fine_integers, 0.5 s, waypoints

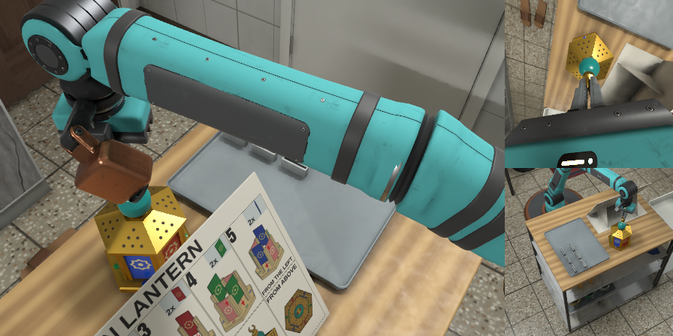R 741 401 1053, 0 0 -100, -61 -79 0, 7. Base. Camera 259 492 1581, 54 -35 -77, -56 -83 -2
74134,40061,105345,-29747,10093,-9,662,0,0,0

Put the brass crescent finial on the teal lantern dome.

74041,39911,104627,-29745,10094,-11,0,-3,11,2
